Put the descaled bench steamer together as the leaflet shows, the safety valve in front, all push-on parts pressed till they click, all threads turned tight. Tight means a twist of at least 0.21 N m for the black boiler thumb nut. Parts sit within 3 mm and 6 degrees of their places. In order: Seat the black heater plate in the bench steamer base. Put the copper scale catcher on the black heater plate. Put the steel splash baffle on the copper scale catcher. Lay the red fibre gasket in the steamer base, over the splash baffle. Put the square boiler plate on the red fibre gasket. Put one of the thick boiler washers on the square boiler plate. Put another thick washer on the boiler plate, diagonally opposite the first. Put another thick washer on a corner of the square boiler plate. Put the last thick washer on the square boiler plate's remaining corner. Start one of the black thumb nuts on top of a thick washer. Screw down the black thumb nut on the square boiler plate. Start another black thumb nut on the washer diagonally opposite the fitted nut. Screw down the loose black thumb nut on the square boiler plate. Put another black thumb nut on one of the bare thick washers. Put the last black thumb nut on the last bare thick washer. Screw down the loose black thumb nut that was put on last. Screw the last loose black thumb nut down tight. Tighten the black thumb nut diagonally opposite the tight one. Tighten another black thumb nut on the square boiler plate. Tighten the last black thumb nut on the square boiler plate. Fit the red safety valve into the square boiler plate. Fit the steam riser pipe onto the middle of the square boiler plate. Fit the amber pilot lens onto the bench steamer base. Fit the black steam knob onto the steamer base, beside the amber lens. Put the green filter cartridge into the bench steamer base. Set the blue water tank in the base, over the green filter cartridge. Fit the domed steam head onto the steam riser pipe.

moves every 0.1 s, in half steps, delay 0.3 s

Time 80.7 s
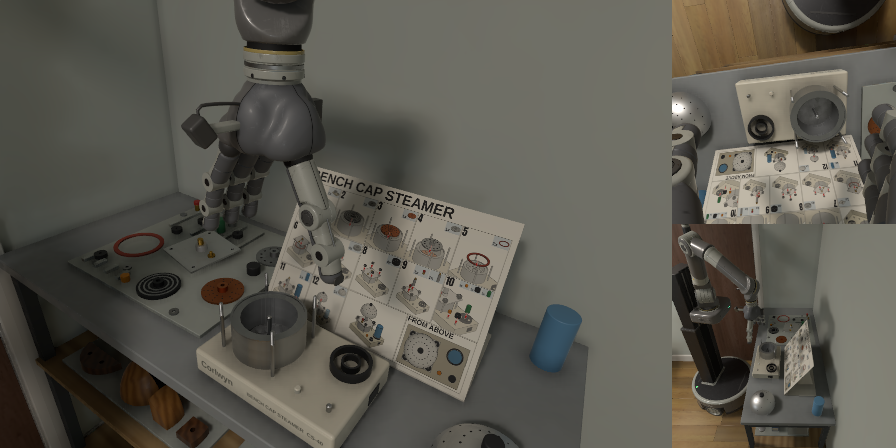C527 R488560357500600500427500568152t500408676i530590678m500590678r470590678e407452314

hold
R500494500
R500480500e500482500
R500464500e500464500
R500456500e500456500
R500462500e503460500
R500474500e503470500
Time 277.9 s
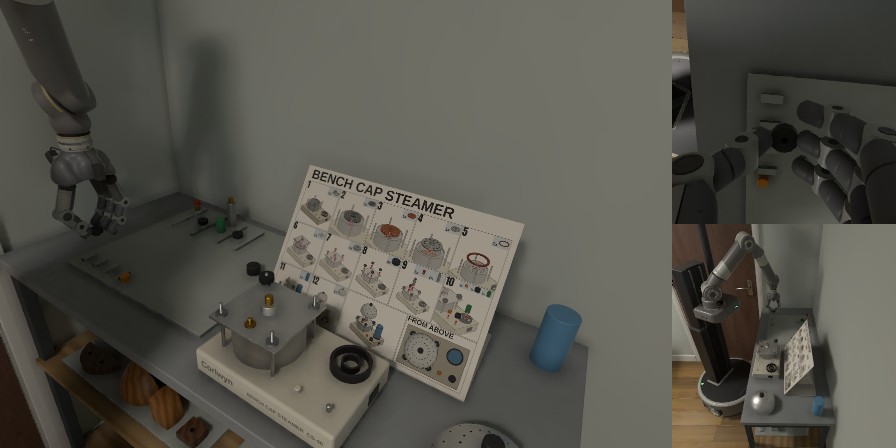C527 R377607451500600501549499587022t500477676i530520678m500522678r470519678e391459393

R552418458499470502500t500502499i500501500
R564426447499462502500m500495498r500501500
R572434441497458500500m500495499
R578440438497454500500t500504499m500495499
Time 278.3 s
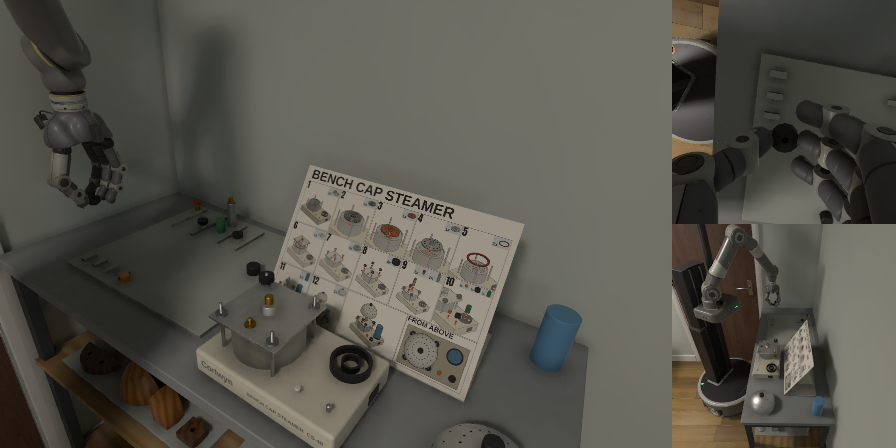C527 R384587446500600501535499594022t500477676i530519678m500522678r470519677e395448377

R583446435497450500500t500506499i500499500m500494499r500499500
R587450430497450500500m500493498
R587456430498450499500
R584460430498448499500t500503499m500493498
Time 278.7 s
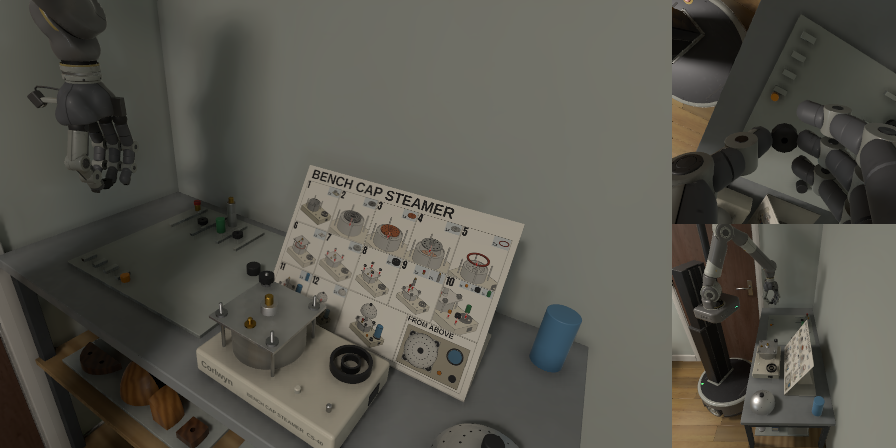C527 R400574432500600501501499600022t500477676i530520678m500523679r470520678e398440357

R587464430497448500500t500502499m500494498r500501500
R587468430497450500500t500501499i500501500m500495498
R588472428498450499500
R591476425497446497500m500496499
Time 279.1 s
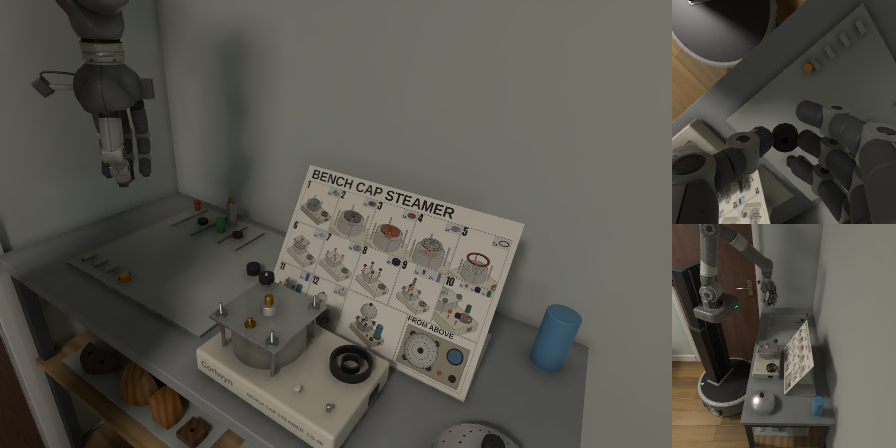C527 R419565417500600501463499593022t500477676i530519678m500523679r470519677e393436342

R593480427497446497500t500503499m500495499
R593484427498446499500t500506499i500499500m500494499r500499500
R594488425498444499500t500506498
R595494424498444499500
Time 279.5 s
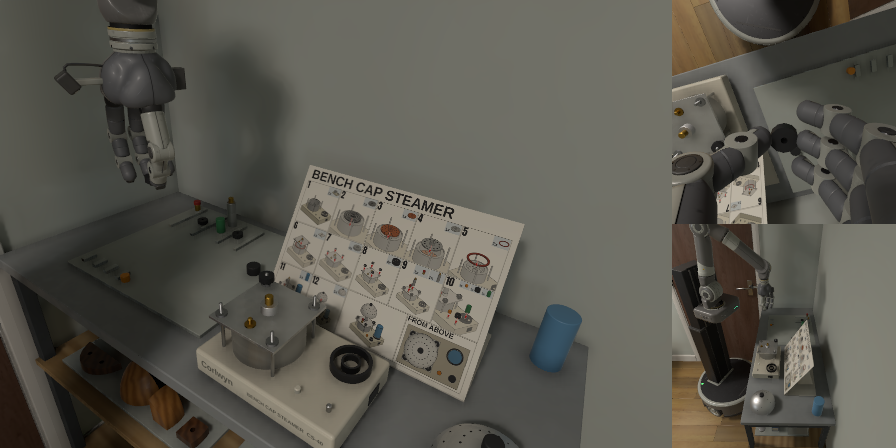C527 R438559401500600501430499571023t500476676i530520678m500522679r470520678e390435334

R594502425498446499500t500503499m500494498
R594510425498446499500t500502500i500501500m500494498r500501500
R593520427497448497500t500501500m500495498
R587530430497450497500
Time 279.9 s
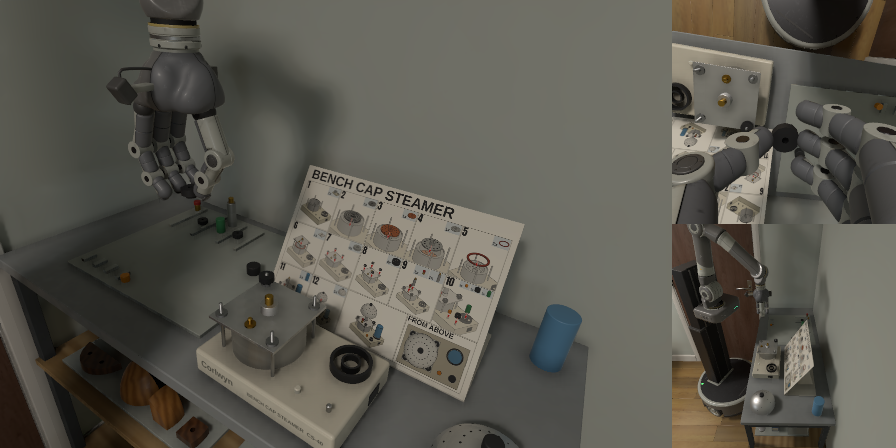C527 R458557384499600501407499536022t500478676i530519678m500523679r470519677e393435333

R571536442498458499500
R541528464498476499500i500501500m500496499e541506498
R519518484500490497500e526504485
R511512491500494497500e520504483
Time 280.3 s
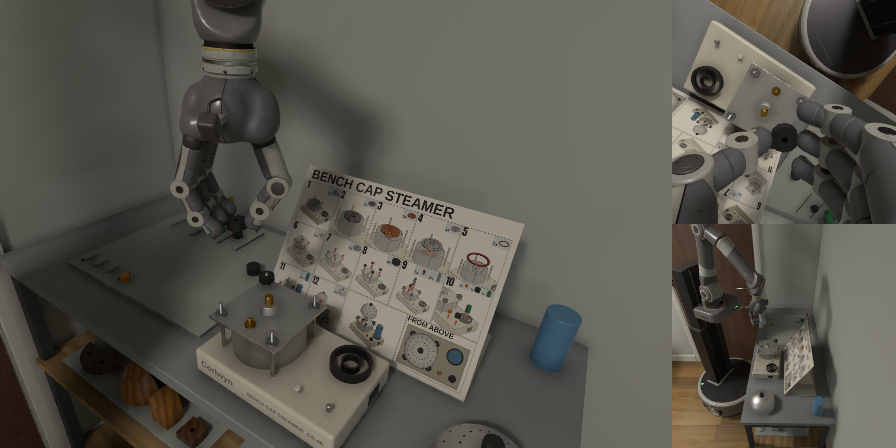C527 R477563369499600500400499500023t500476676i530520678m500522679r470520678e404436336

R509512492500494500500e519504484
R511514494500494500500t500503499i500499500m500495499e520504486
R511514494500494497500e520504486
R509512492500494497500e519504484
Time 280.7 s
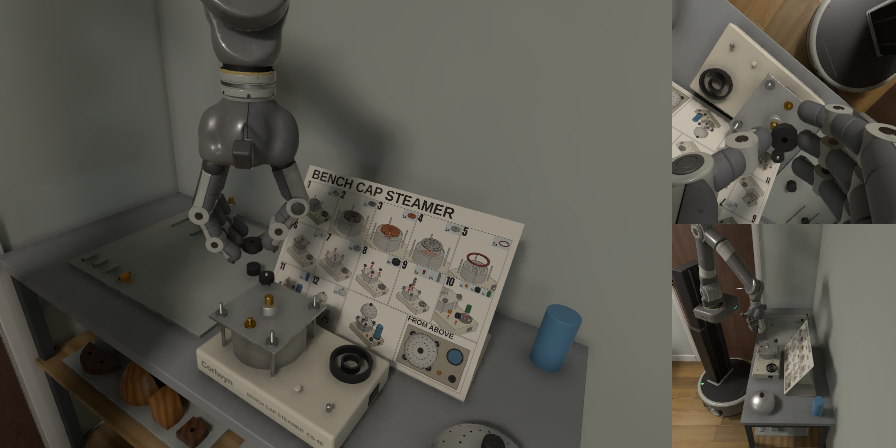C527 R480567367500600500400500493023t500476676i530521678m500522679r470520678e409437333

R509512492500494500500e520506486
R511514491500494500500t500502499i500501500e520508486
R509514492500494500500m500496498e520508486
R509518492500494500500e523508486
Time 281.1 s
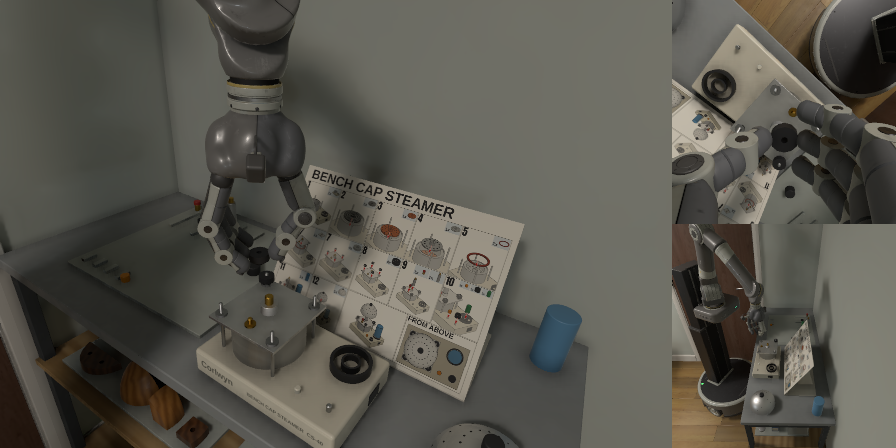C527 R482570365500600500401500488023t500476676i530520678m500522679r470520678e414438330

R515546489500492500500t500503499m500495498
R517576486500490500500t500505499i500498500r500499500
R512582489t500507498m500494498
R503570497501498498500r500498499
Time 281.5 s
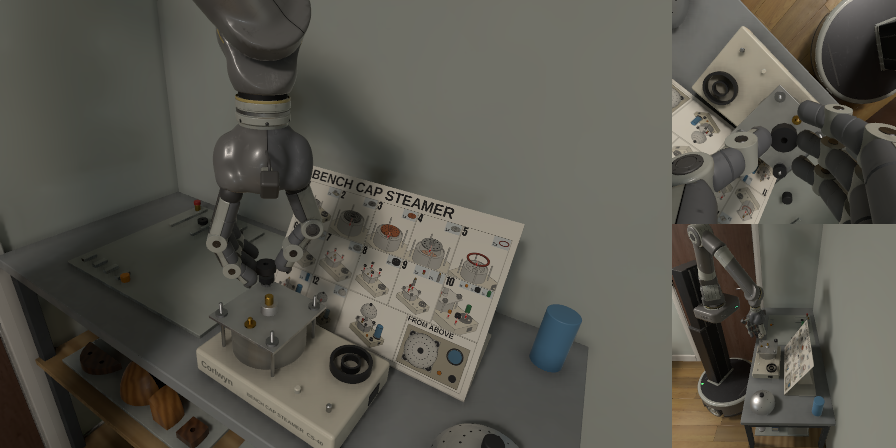C527 R485576363500600500401500483023t500476676i530521678m500522678r470520678e421441326

R497552500t500505499m500494499r500499500
R499536502t500503499m500494499
R500520500i500501500m500495499r500501501
Rt500502499
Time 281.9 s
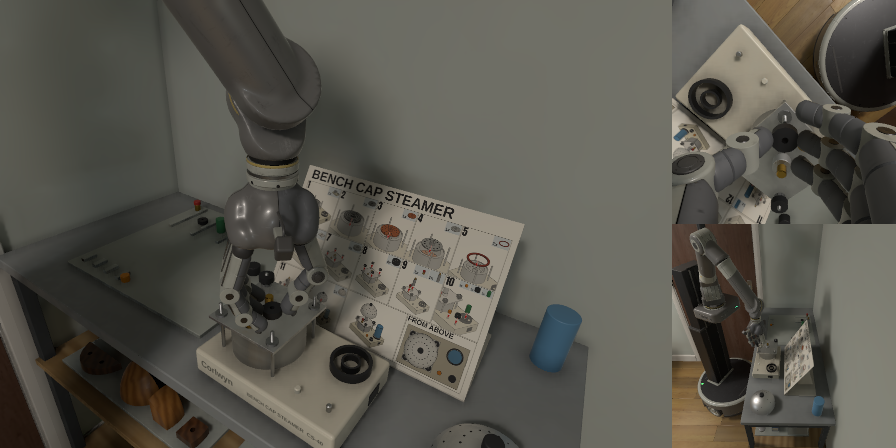C527 R486591362500600500402500480022t500478676i530519678m500523679r470518677e433447326

Rt500501499r500501500
R500498500t500501500i500501500r500501500
Rm500496499
R500504500m500496499
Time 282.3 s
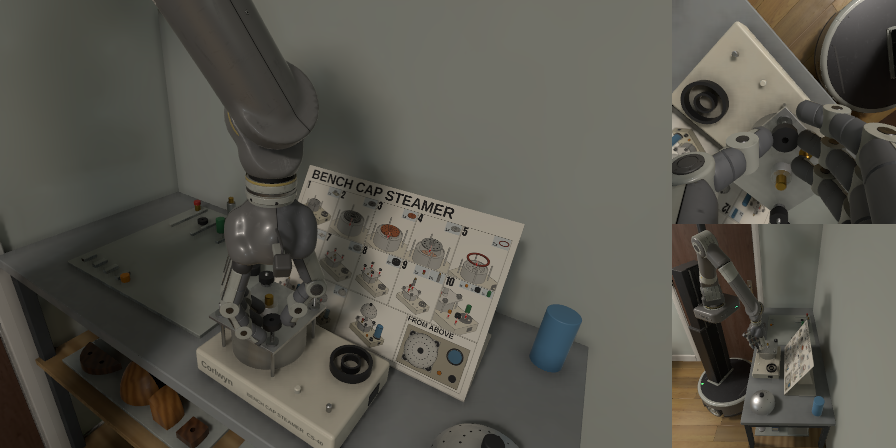C527 R486594362500600500402500480023t500477676i530520678m500523679r470519678e435448326

R500508500
R502510501
R502512501
R500514500
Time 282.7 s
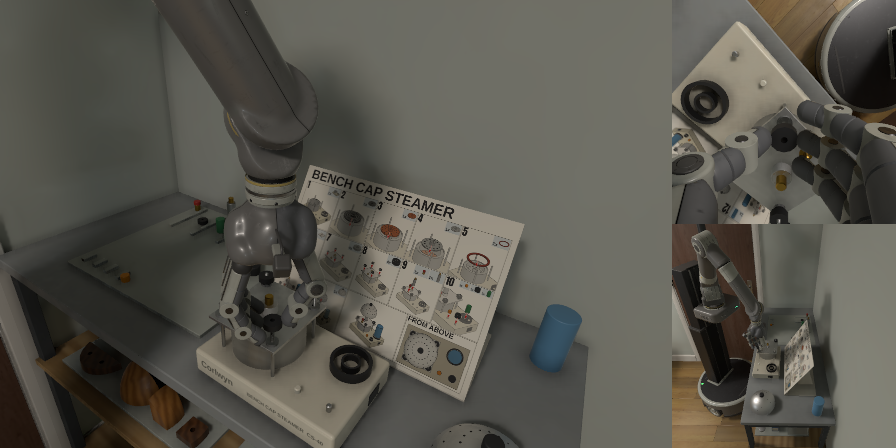C527 R486595362501600500402501480023t500476676i530520678m500522679r470520678e435448326

R498514499r500501500
R498514499
R500512500i500501500
R500510500
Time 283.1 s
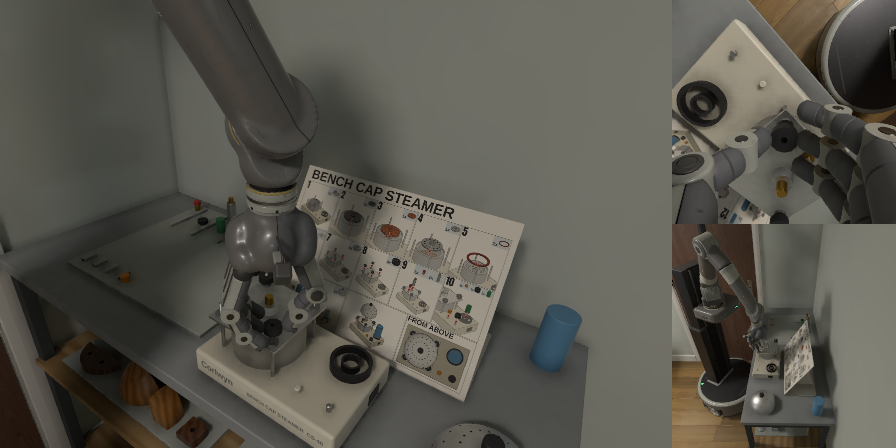C527 R486597362500600500402500480023t500476676i530520678m500522679r470520678e438449327

R500508500
hold
hold
R500500500500544500500
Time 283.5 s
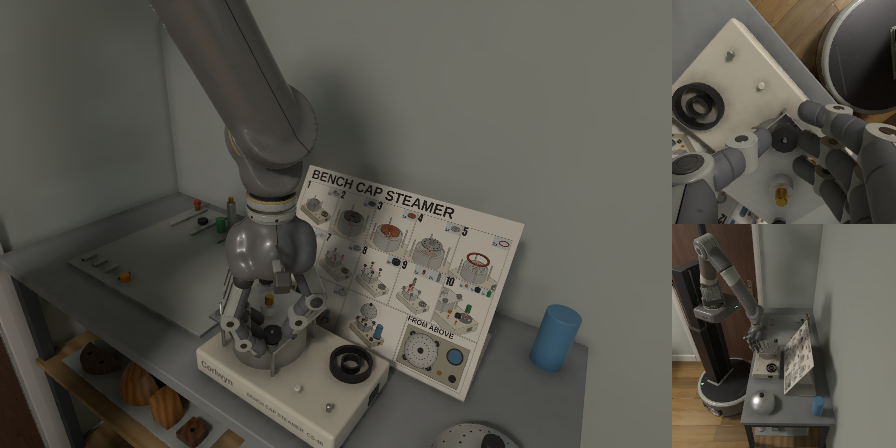C527 R486600362500600500402500480023t500476676i530521678m500523679r470521678e439450327

R500500500499590502500
R502500501500604500500
R502500501500604500500
R501500498500604500500
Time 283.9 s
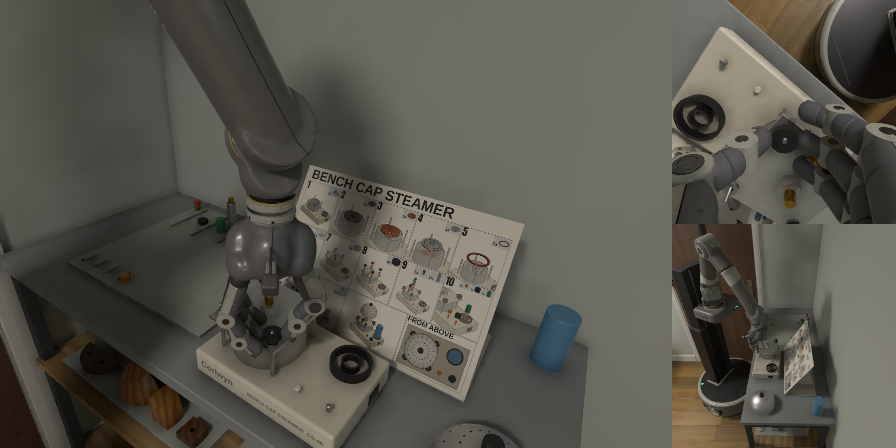C527 R486600362500600500401500513023t500476676i530521678m500522679r470521678e439450330

R501500498500604500500
R500500500500606500500
R500500500500606500500
R500500500500604500500
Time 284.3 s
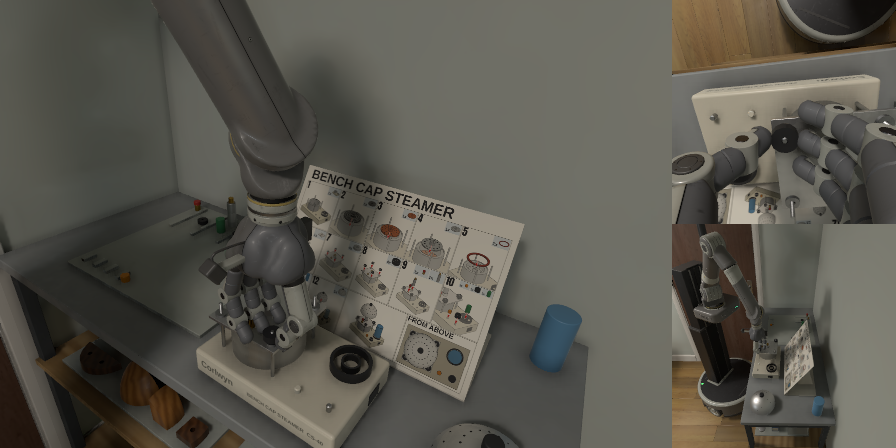C527 R486600362500600500433500574023t500476676i530521678m500523679r470521678e437449335

R498500499500604500500
R498500499500604500500
R500500500500604500500
R500500500500604500500
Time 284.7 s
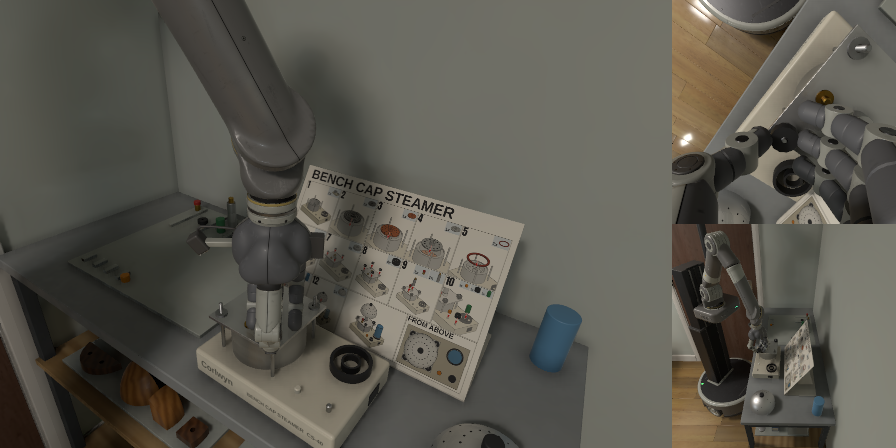C527 R486600362500600500517500599023t500476676i530521678m500523679r470521678e434449343

R500502500500606500500
R500502500499604502500
R499500502499604502500
R499500502498604499500
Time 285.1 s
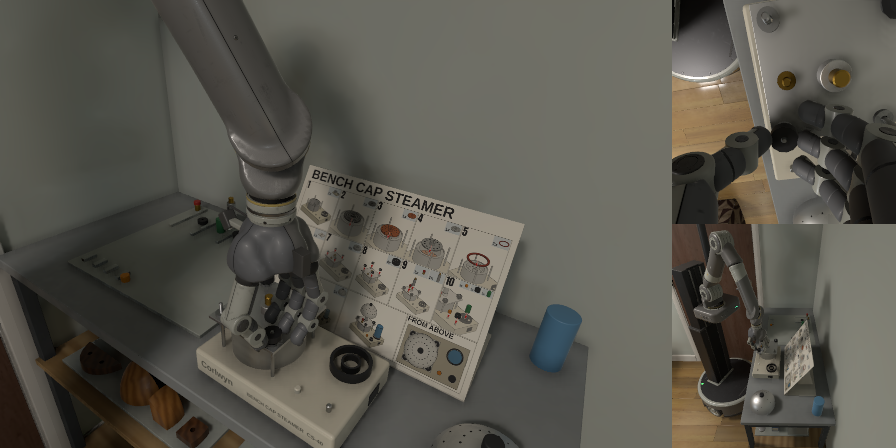C527 R486600362500600500583500556023t500476676i530521678m500522679r470521678e432449349

R500500500498604499500
R500500500500606500500
R500502500500606500500
R500502500500604500500
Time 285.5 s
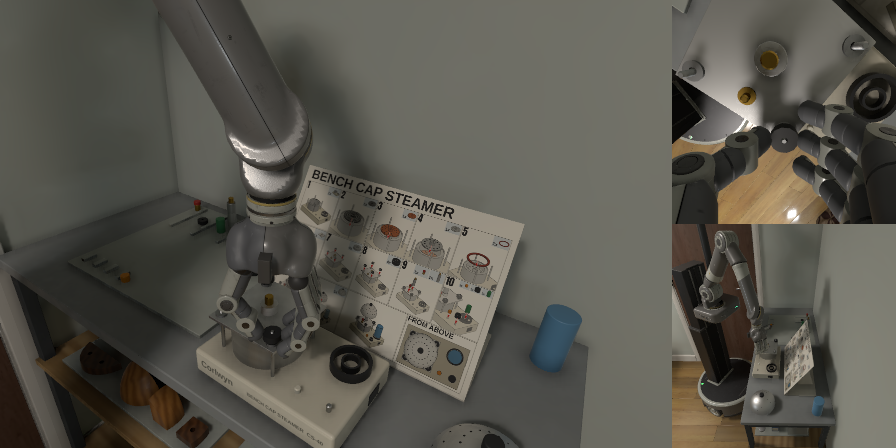C527 R486600362500600500598500479023t500476676i530521678m500522679r470521678e430450357

R502500501498604499500
R502500501498604499500
R502502501500604500500
R500502500500604500500
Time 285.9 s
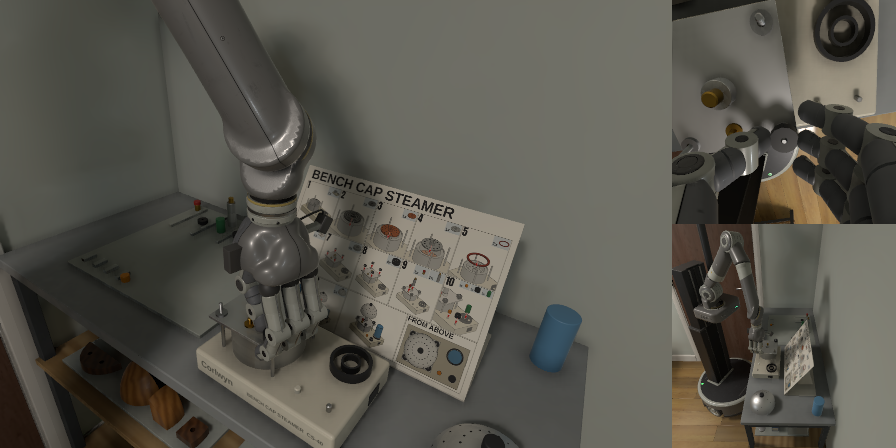C527 R486600362500600500552500415023t500476676i530521678m500522679r470521678e427452365

R500500500498598499500
R500500500498560499500
R500502500500520500500
hold
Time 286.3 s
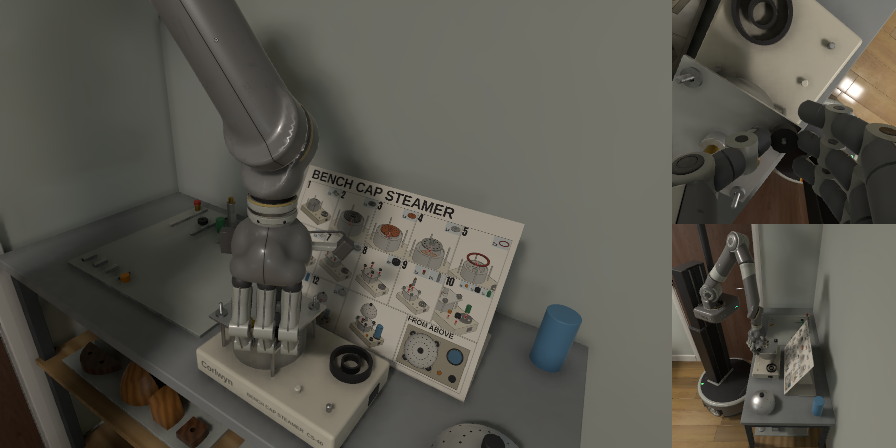C527 R486600362500600500477500403023t500476676i530521678m500522679r470521678e424455374

hold
R500500500500500500500t500501499m500498499
Rt500501500m500499500
Rt500499500i500501500m500501500r500501500
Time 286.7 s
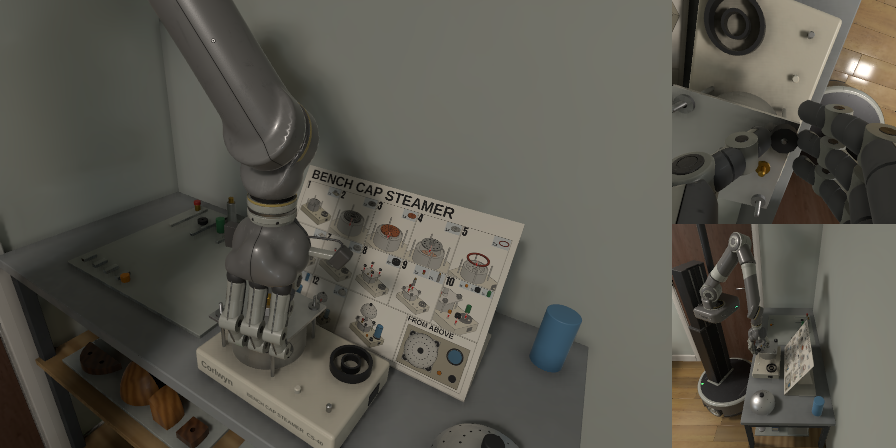C527 R486600362500600500468500405023t500476676i530521678m500522679r470521678e424456375

Rt500498500i500503500m500502500r500503500
Rt500496500i500504500m500503500r500504500
Rt500495500i500505500m500504500r500505500
Rt500495500i500504500m500505500r500505500
Rm500503499
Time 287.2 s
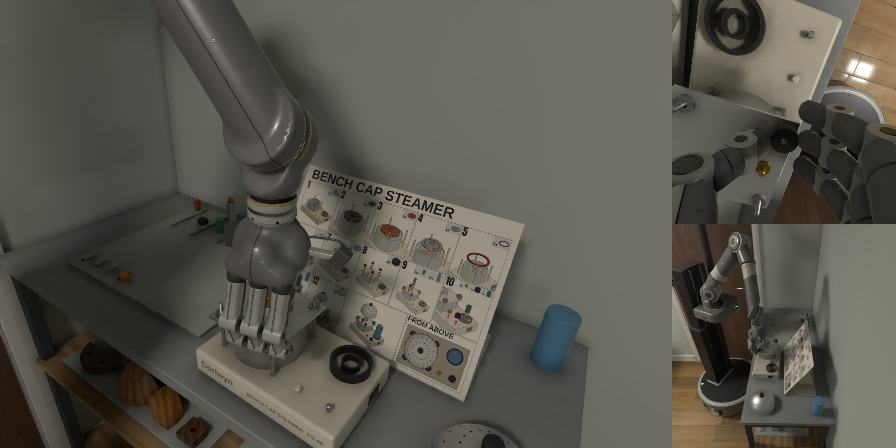C527 R486600362500600500468500405026t500475676i530523678m500524679r470522678e424456375

hold
Rt500500499
R500498500500494500500
R500494500500458500500
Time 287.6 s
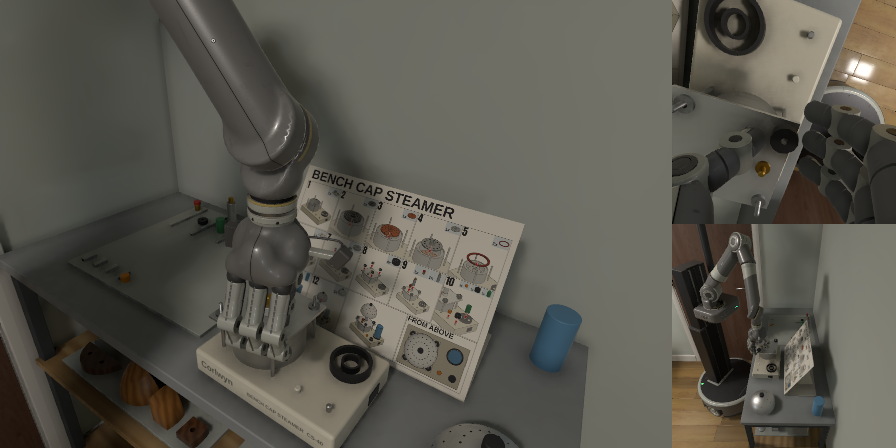C527 R486600362500600500468500405036t500469677i530527678m500528678r470528678e424456375

R500488497500418500500
R501488496500402500500
R501492498500400500500
R502496501500400500500
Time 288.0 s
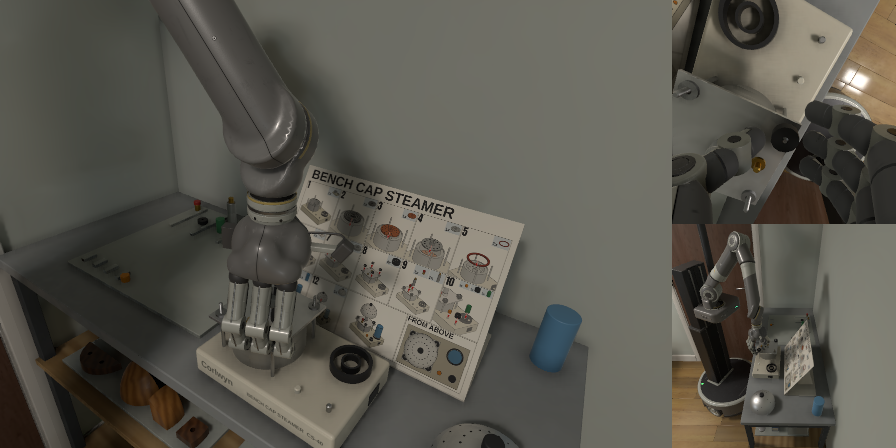C527 R486599362500600500500500400035t500470676i530528678m500529678r470528678e424453371

R500498500500400500500
R500500500502400501500
R500502500502400501500
R502502501500400500500
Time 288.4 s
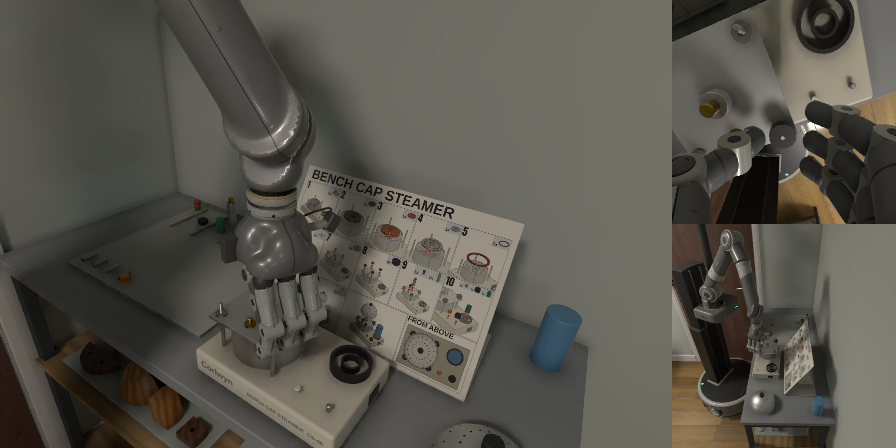C527 R486598362500600500570499428035t500470676i530528678m500529678r470528678e426450362

R499500502500400500500
R499504502500402500500
R500508500500400500500
R500514500500400500500
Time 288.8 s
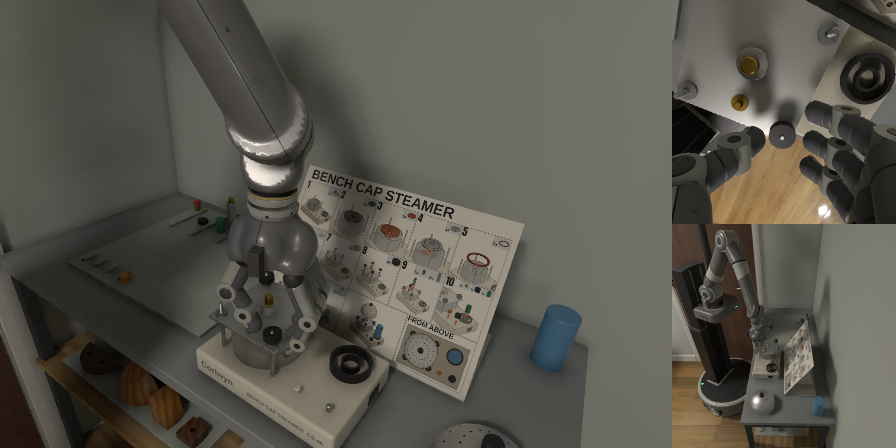C527 R486598362500600500600500497035t500470676i530528678m500529678r470528678e429449354

R500514500500408500500
R500510500500444500500
R500504500500482500500
hold
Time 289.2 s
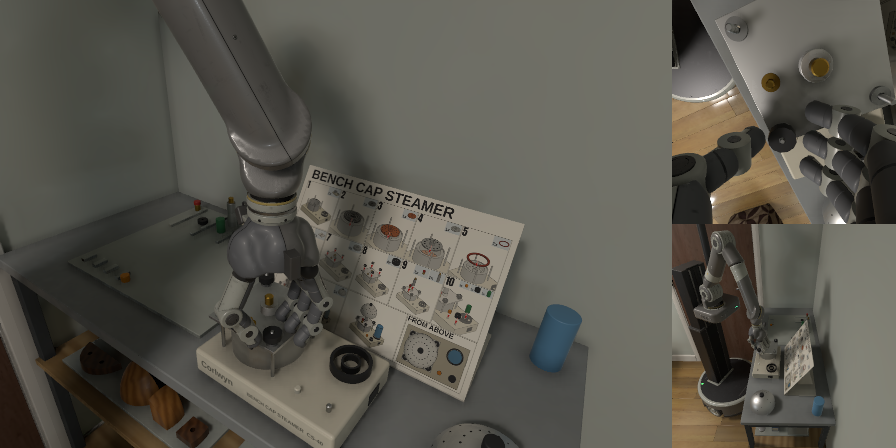C527 R486601362500600500575500566035t500470676i530528678m500529678r470528678e433449348

hold
Rt500504500i500496500m500495500r500495500
hold
Rt500504500i500496500m500495500r500495500
Rt500504500i500496500m500495500r500496500
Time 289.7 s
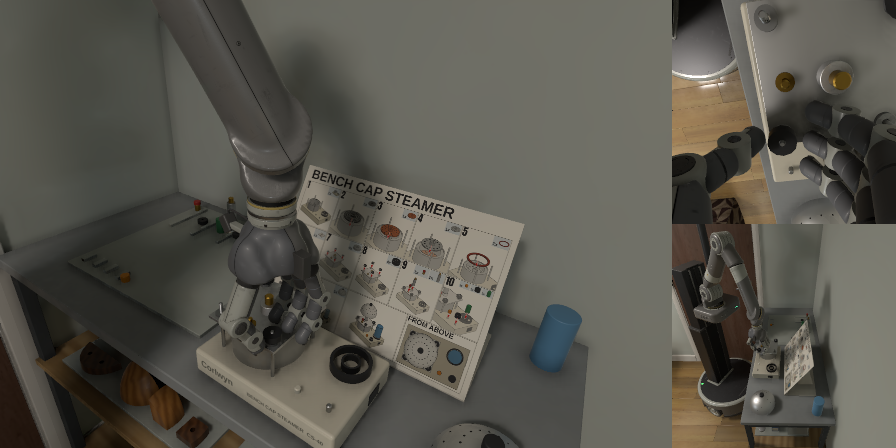C527 R486601362500600500570500572035t500470676i530528678m500528678r470528678e434449348

Rt500502500i500499500m500499500r500499500
Rt500511496i500496498m500496498r500496498
Rt500514495i500495498m500494498r500494498
Rt500510497i500497499m500496499r500497499
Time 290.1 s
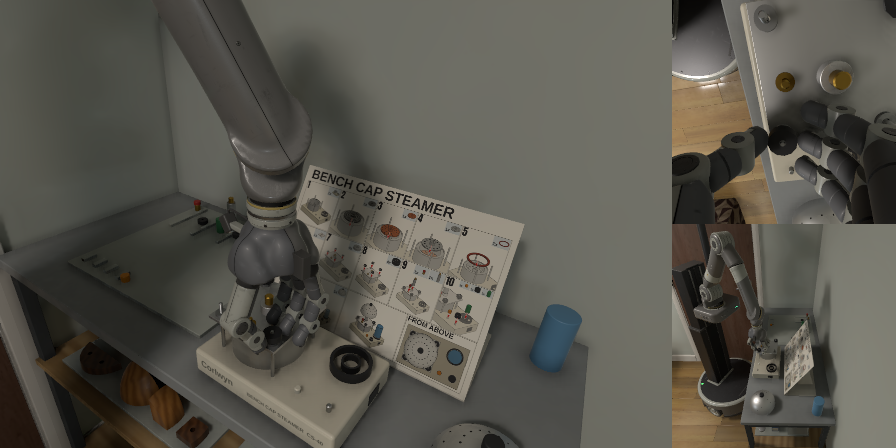C527 R486601362500600500570500572025t500474676i530522678m500522678r470522678e434449348

R502498501500522500500t500510496i500498499m500494498r500498499
R499498502502562501500t500511496i500498500m500493498r500498500
R497498500500592500500t500512495m500492497r500498499
R497498500499602502500t500513495i500497499m500491497r500497499
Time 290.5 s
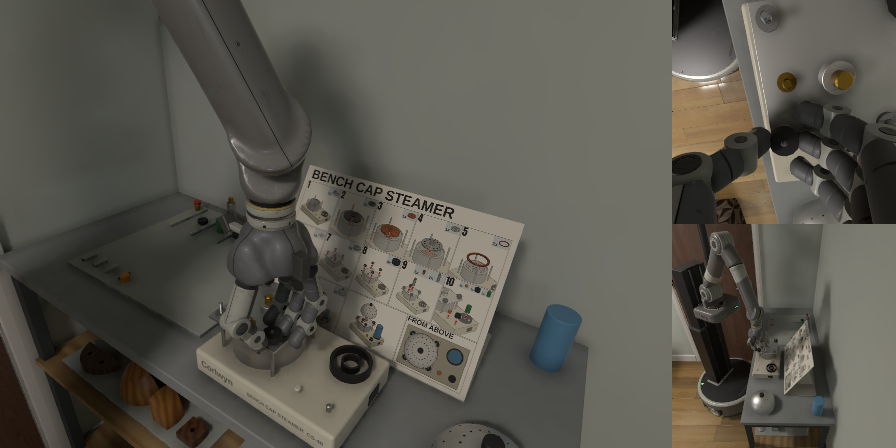C527 R486601362500600500571500570022t500477675i530519676m500522678r470518676e434449348

R499498502499602502500i500498499r500498499e486504541
R502498501500600500500t500512496i500497499m500487496r500497500
R502498501500600500500t500510496i500498500r500498500
R502498501500600500500t500510497m500488497
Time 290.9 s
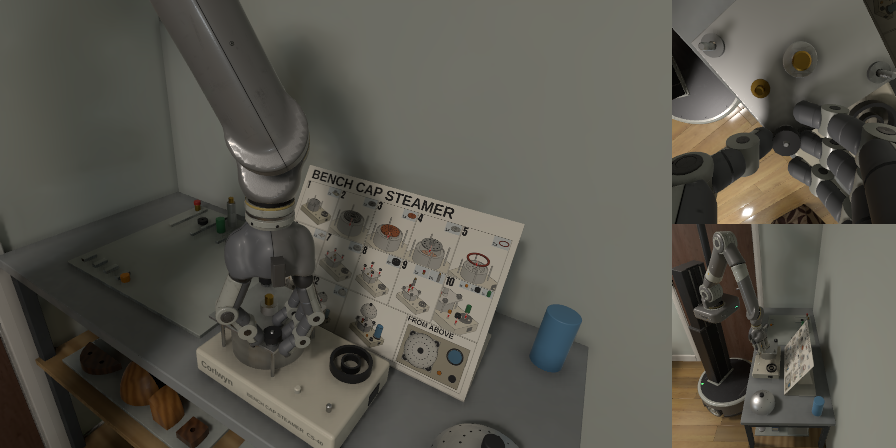C527 R485601362499600500600501509021t500479674i530516676m500524678r470515675e431450355

R502500501498600499500t500509497i500500501
R502498501498600499500t500508498i500501501r500501501
R500498500499600502500t500507498i500502501m500491498r500502501
R501500498499600502500t500505499i500502501m500492498r500503501
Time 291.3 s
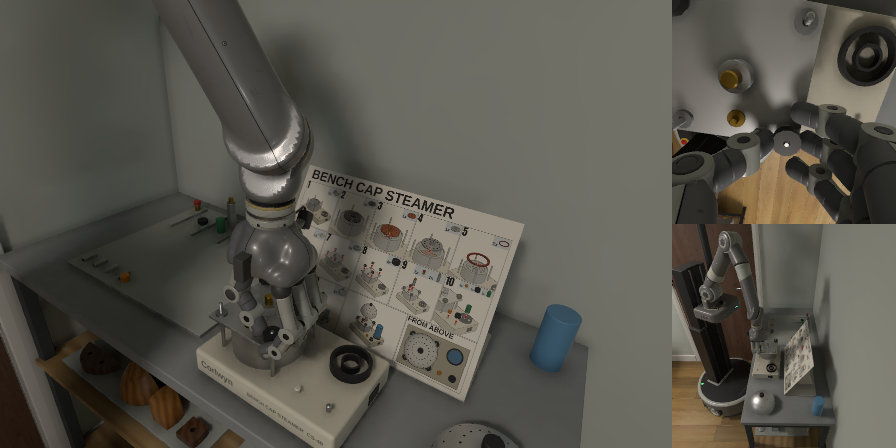C527 R486601362500600500578501437021t500479675i530514675m500523678r470513675e428452363

R501500498500600500500t500503499i500503501m500493498r500503501
R500500500500600500500t500501499i500503501m500494498r500503501
R500500500500578500500t500501500i500503501m500495499r500503501
R502500501500536500500t500501500
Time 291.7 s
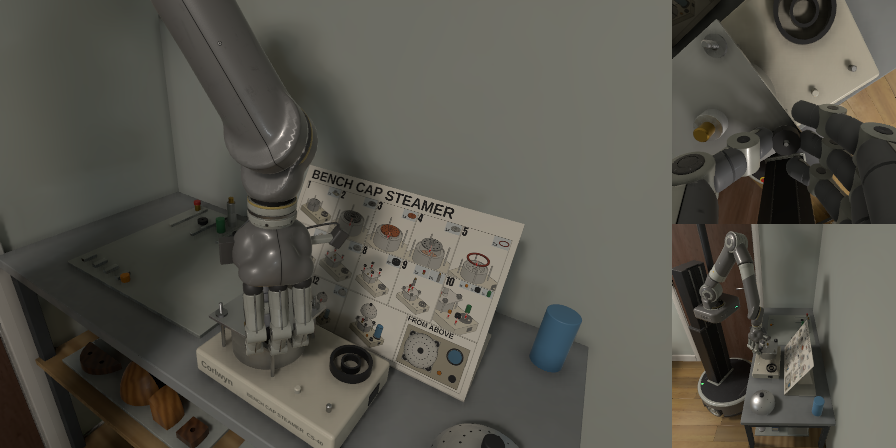C527 R486601362499600500522500402022t500478675i530516676m500523678r470515676e426454370

Rm500494498
R500500500m500495498
Rt500501500i500501500m500495499
Rm500498500
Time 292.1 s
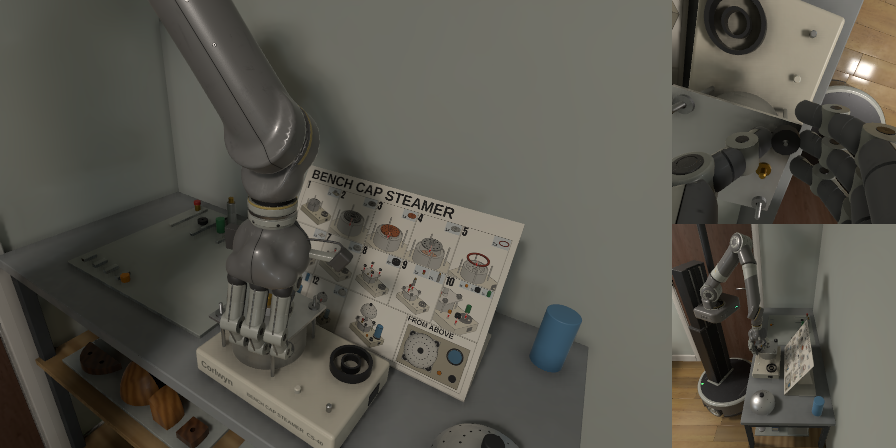C527 R486601362499600500467500405023t500477676i530519678m500524679r470518677e424457377

Rt500501500i500499500m500500501
Rt500498500i500501500m500501500r500502500
Rt500497500i500503500m500503500r500503500
Rt500495500i500505500m500504499r500504500
Rt500494500i500507500m500505499r500507500
Rm500502500
Rr500505501
